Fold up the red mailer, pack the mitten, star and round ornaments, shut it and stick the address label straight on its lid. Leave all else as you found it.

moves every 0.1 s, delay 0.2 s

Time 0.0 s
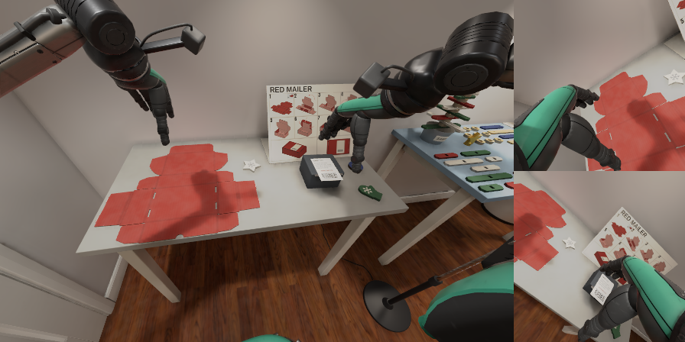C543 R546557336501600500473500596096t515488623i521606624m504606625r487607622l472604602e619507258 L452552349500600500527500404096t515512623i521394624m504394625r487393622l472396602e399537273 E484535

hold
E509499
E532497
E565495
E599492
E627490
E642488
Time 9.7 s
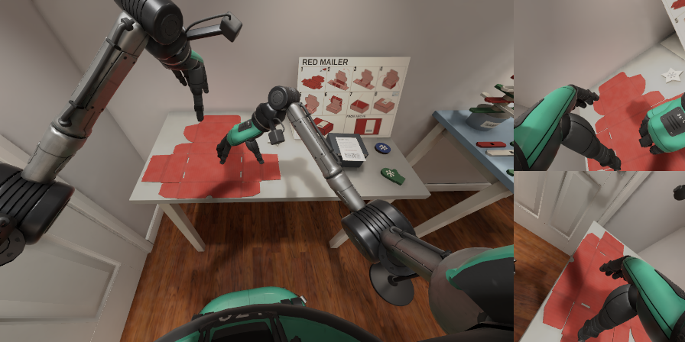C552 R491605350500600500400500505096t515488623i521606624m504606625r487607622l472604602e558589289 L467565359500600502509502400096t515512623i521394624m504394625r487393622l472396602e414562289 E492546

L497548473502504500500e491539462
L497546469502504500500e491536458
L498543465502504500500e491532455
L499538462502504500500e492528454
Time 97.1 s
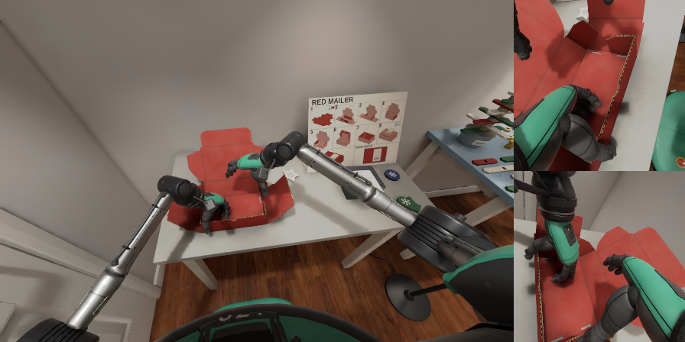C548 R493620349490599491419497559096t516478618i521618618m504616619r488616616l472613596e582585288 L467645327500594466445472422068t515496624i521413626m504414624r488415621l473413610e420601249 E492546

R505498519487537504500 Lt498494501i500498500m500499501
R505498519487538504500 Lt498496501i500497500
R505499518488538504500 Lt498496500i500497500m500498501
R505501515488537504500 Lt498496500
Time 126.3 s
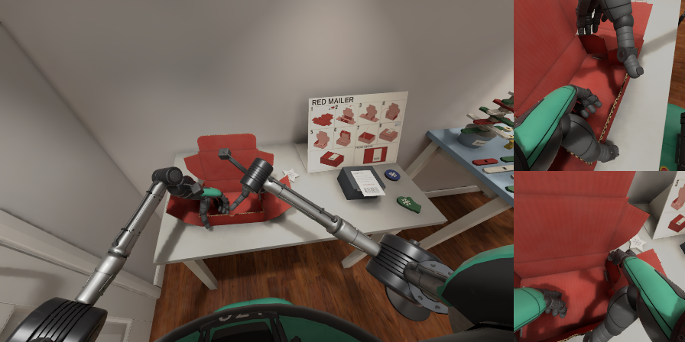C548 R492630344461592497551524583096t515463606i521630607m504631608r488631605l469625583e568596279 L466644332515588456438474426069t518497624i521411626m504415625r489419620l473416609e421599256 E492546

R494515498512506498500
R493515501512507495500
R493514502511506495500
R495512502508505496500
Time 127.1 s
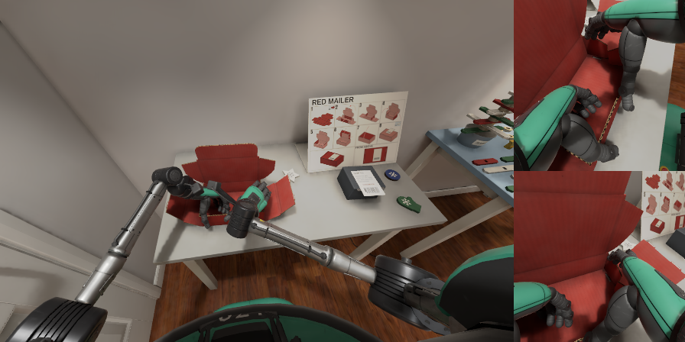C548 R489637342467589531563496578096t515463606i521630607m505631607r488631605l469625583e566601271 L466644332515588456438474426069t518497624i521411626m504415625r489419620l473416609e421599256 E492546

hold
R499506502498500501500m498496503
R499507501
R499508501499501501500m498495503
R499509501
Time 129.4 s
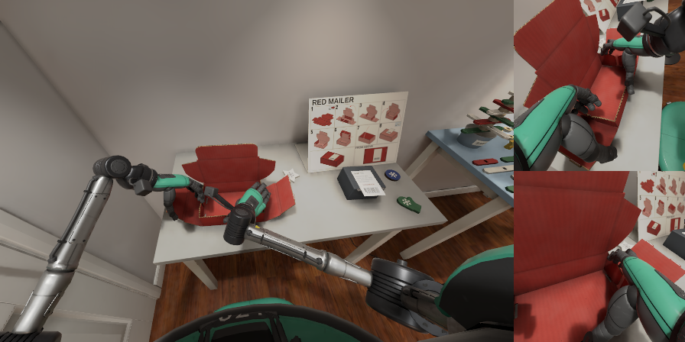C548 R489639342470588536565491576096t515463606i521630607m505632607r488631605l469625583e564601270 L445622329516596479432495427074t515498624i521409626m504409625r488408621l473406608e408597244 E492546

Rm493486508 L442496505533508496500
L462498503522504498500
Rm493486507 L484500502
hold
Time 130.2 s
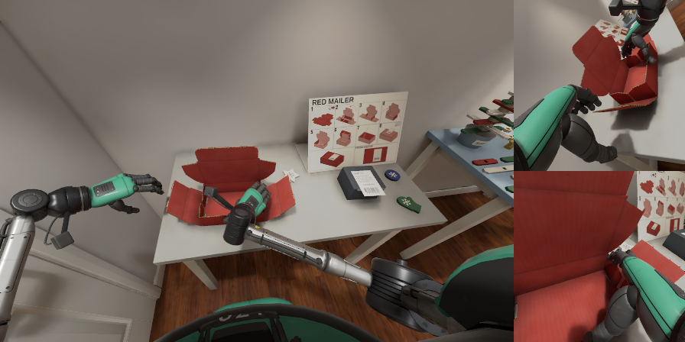C548 R489638343470588537565490576096t515463606i521630607m504630608r488631605l469625583e564601271 L417620333523592531424537447074t515498624i521409626m504409625r488409621l473407608e405596229 E492546

L500520506504505496500i500511500m500506500r500505500l500505500
Rm494488506 L501519505504505496500t500492500i500503500r500504500l500504500
L501518504505505496500t500501500i500501500m500502500
L501517504505505497500t500498500i500503500m500502500r500503500l500503500
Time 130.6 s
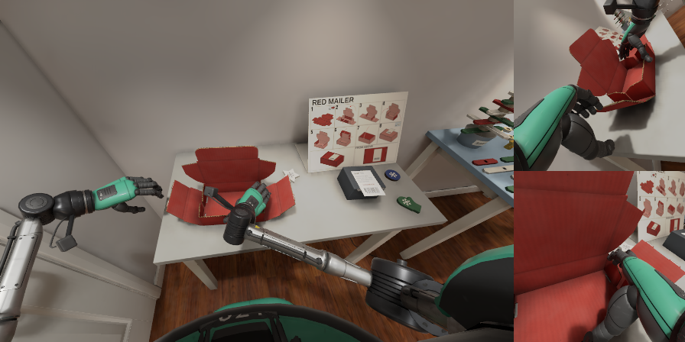C548 R489638343470588537565490576096t515463606i521630607m504630608r488631605l469625583e565601271 L418625334529590533423543453052t515486624i521420626m504419625r488419621l473417609e407597231 E492546

Rm494489506 L501517504505505497500t501486498i500510499m500505499
L504516504504505496500t500497500i500502500m500501500
L518508508505509495500t500503500i500498500m500501500
L533499513506514494500
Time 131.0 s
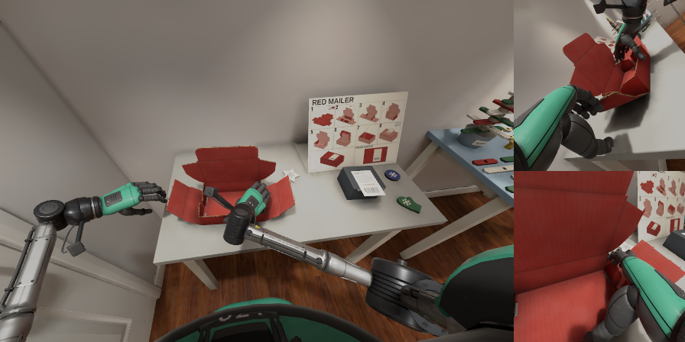C548 R489638343470588537564490576096t515463606i521630607m504630608r488631605l469625583e564601271 L418632335537585537422550462043t515481624i521424625m504421625r488421621l473420609e409598234 E492546

L536491514510517493500
L532487511514517492500
Rt500501501 L532487509515517492500
L535489510515518494500
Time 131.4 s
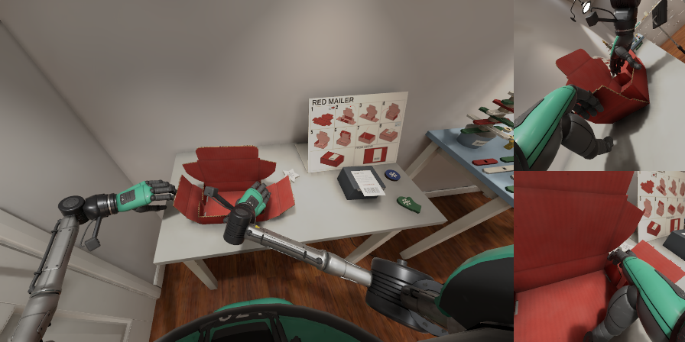C548 R489639343470588537564490576096t515463606i521630607m504631608r488631605l469625583e565601271 L429632339550578538422560481046t515483624i521423625m504422625r488422621l473420609e412599243 E492546

L538494513516517498500
L538499515517515502500
L534507514517511503500
Rt501500500 L530516511516507503500i501494501m500498501
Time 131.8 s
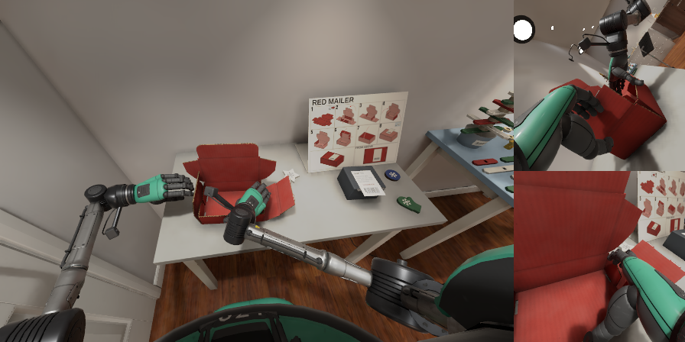C548 R489639343470588537564490576096t515464606i521630607m504631608r488631605l469625583e565601271 L444627343566564539427567514046t515484624i521423625m504423625r488422621l473420609e417598254 E492546

Rm496489505 L521523505512500507500i501492501
Rm501506497 L506522500510494511500
Rm502509495 L502522496510490514500
R499499499m503509495 L504519498512488515500
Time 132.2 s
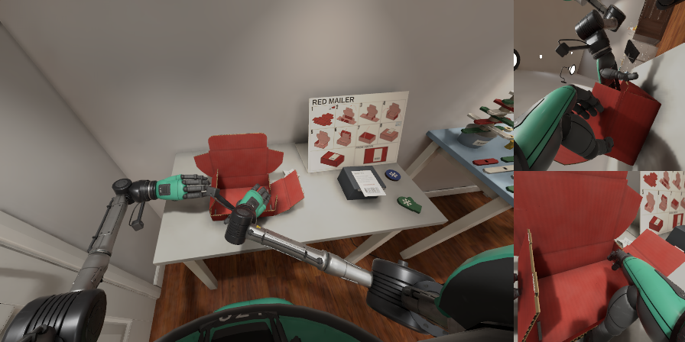C549 R489641342469589534565494576096t515464607i521630607m499620614r487631605l469625583e565601269 L455631346567558546426557536046t515484624i521422625m504422625r488422621l473420609e422598258 E492546

Rm503505497 L505520503513487515500i501505500
L504522509512487514500i504512500
L501520510507491511500i506520501
Li503518500
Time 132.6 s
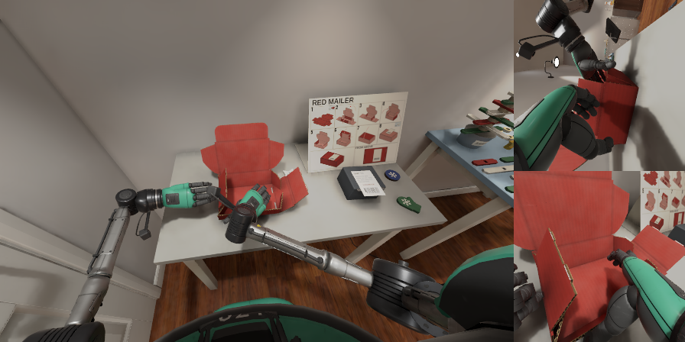C548 R489641342468589533565495576096t515464606i521630607m503630609r488631604l469625583e565601271 L456637348548558565413538531055t515484624i516405624m504422625r488422621l473420609e424602248 E492546

Li500504500
Li499498500
hold
hold
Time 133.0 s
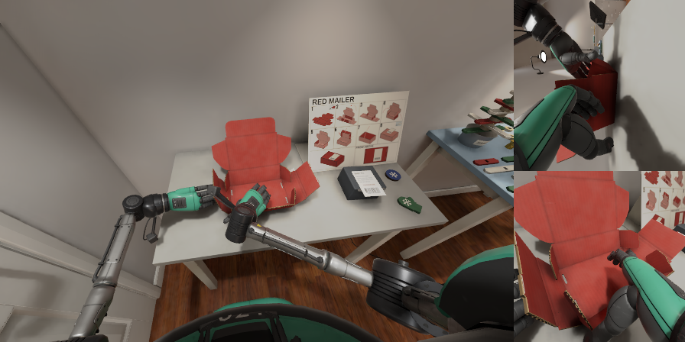C549 R489641342468589533565496576096t515464606i521630607m504631608r488631604l469625583e565601269 L456642349538558572407528526045t515484624i521426625m504422625r488422621l473419609e426603243 E492546

hold
L501500499
hold
hold
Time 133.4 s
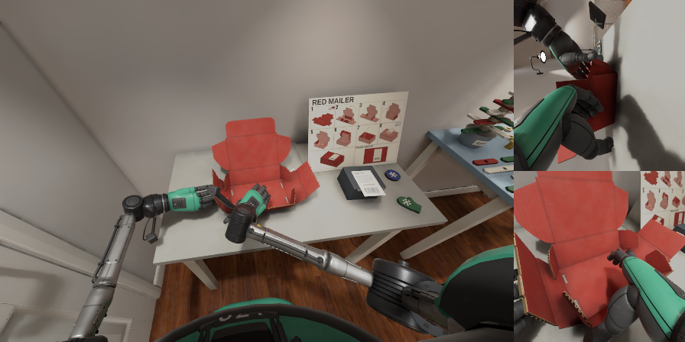C549 R489641342468589533565495576096t515464606i521630607m504631608r488631604l469625583e565601270 L456641350537558572407527526046t515484624i521423625m504422625r488422621l473419609e426604244 E492546

hold
hold
R500498499 L483497497t500506500i500494500m500494500r500494500l500495500
R502494499499500500500 L468492493t500511500i500489500m500490500r500490500l500490500
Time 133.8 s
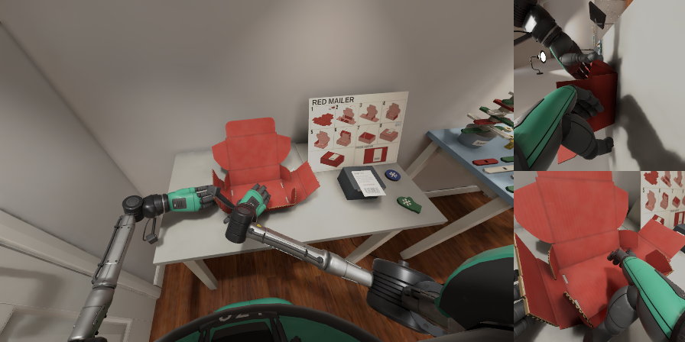C549 R489641342468589533565495576096t515464606i521630607m504631608r488631604l469625583e565601270 L456641349537558572407527526046t515484624i521423625m504422625r488422621l473419609e426604243 E492546

R507484502495497501500e511496506 L464476490m500491500
R514476507490493501500e519491512 L473461488498499499500r500495500
R522480513482487502500 L487453485491494499500
R527491518476481503500 L501455483481487498500
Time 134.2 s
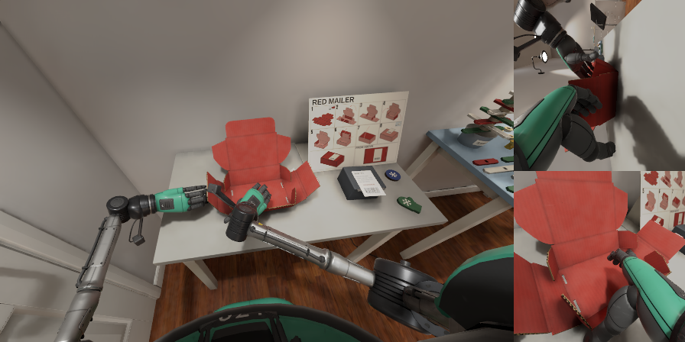C549 R490638342467589530564498577096t515464606i521630607m504631608r488631604l469625583e567601270 L446637347537558572407527526064t515493624i521413625m504414626r488413622l472410609e422603241 E492546

R529501520472479503500 L514462483473482496500
R528507520474480503500 L521470484469480495500
R522516515482486503500 L525476485468479495500
R515523508491493502500 L524479485468478496500
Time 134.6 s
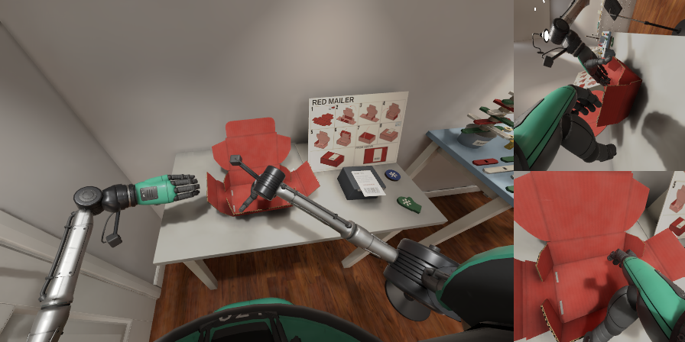C549 R500634347460592494544525586096t515464606i521630607m504631608r488631605l469625583e576595278 L444620340528573562406533504068t515495624i521412625m504412625r488411622l472410609e416602234 E492546

R508522502 L521487486470479496500e506502507
R504516500 L517497487472481496500e509503508
R501513500 L515503488474483496500e510503508
R498512499 L514504489476484496500e509503508
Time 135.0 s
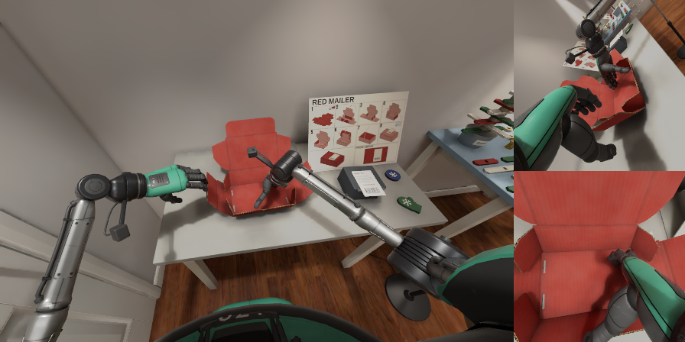C549 R506641350459587473532541585096t515464606i521630607m504631608r488631605l469625583e578592280 L453613333518593531412529462068t515495624i521412625m504412625r488411622l472410609e417602233 E492546

R492512494 L512504492480487497500e508503508
R485510489 L509504495484490498500e507502507
R480509486r499499501 L507503497487492499500
R477507485m501496504r500496503 L506502496488492499500
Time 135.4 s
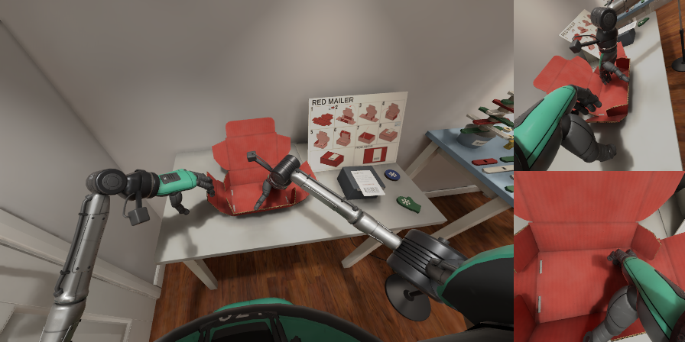C548 R506643351461589477534538586096t515464606i521630607m504632607r488632603l469625583e577593280 L458614328518598503425516435068t515495624i521412625m504412625r488411622l472410609e421603237 E492546

R477507483m501494505r500494504 L506502495488492498500
R477507482m502491506r499494505 L506502495488492498500
R478506482m502490507r499493505 L506503495488492499500
R478506483m501489507e490503500 L506503496488492499500
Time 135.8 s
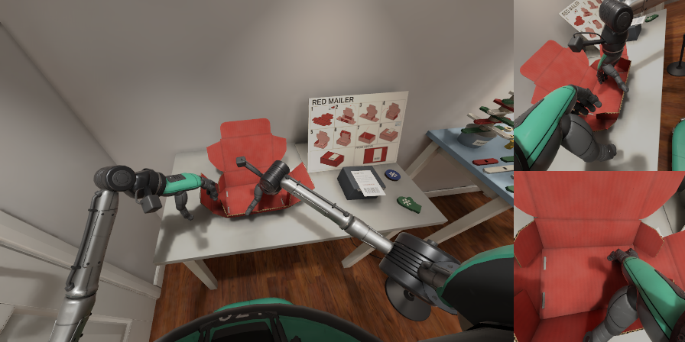C549 R499644346462590477534536587096t515464606i521630607m503637604r488634602l469625583e573595279 L461615324521597487434505425068t515495624i521412625m504412625r488411622l472410609e423604239 E492546

R479507483m500490506r499492505 L506503496488492499500
R480507484r499493505 L506502496489493498500
R485507487m500491506r499493505 L504501497493495499500
Rm499492505 L501501499
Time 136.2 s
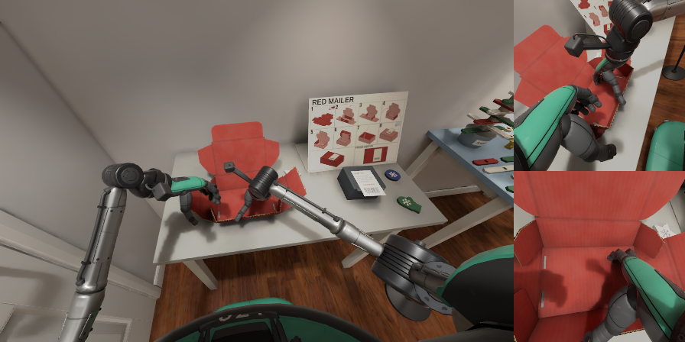C549 R491644341462590477534536587096t515464606i521630607m505632607r488632603l469625583e570596279 L464616322525593474443492418068t515495624i521412625m504412625r488411622l472410609e425604241 E492546

Rr499493505
Rr499494505
hold
Rm498496503
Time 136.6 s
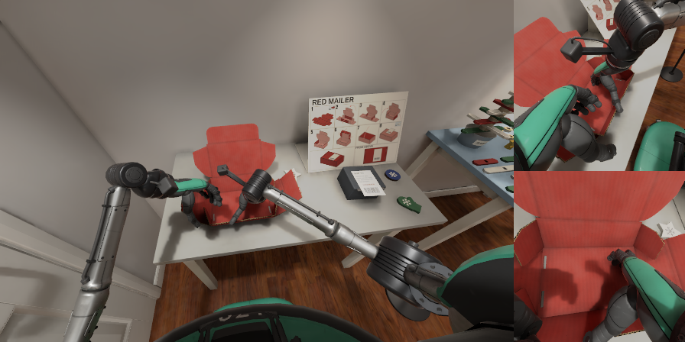C549 R488644339461589477533536587096t515464606i521630607m505628610r488631604l469625583e568597279 L465617321527591469447487416068t515495624i521412625m504412625r488411622l472410609e426604241 E492546

Rm498497502
Rm497498502 L499500502
hold
Rm497499501
hold
Rm497500501
Rm497500500r500494504 L506508504
R499507497494499503500m497501500 L517523509502501499500e497500498
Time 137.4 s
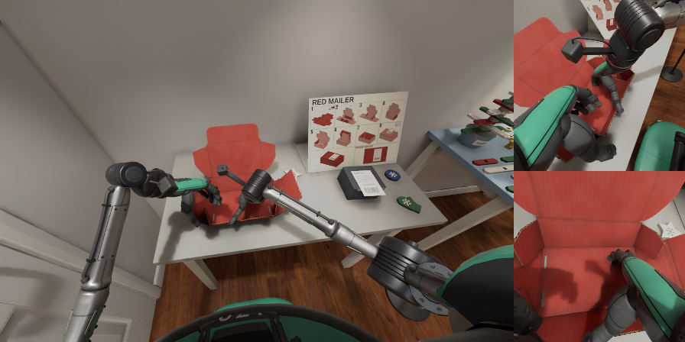C549 R488643339462590477533536587096t515464606i521630607m505628610r487631604l469625583e568597279 L465617321527591469447487416068t515495624i521412625m504412625r488411622l472410609e426604242 E492546

R500507497493499503500m496501500 L522536511503501498500e498500495
R500506497492499504500m496501500 L518542509504501498500
Rm496502500 L511544506504499498500
R500507497493500503500m496502500 L505545503503499498500
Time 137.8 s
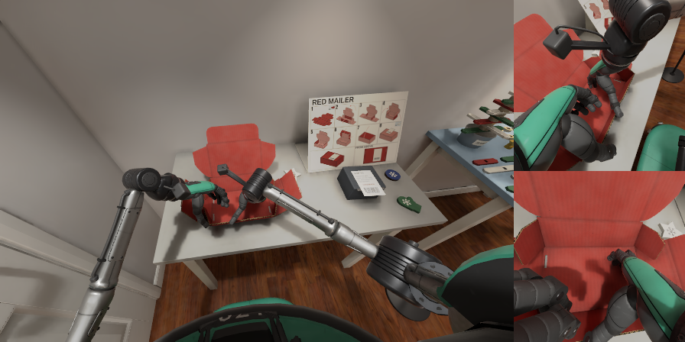C548 R488643339461589476532538587096t515464606i521630607m505628609r487631604l469625583e568596279 L470624324527592471445490417068t515495624i521412625m504412625r488411622l472410609e426604241 E492546

R500507497493500503500m496502499r501493505 L501535506499500500500
Rr501492505 L500516513494503504500
Rm496502499 L500500517489505507500e493491540
L500494514487506508500e490488543
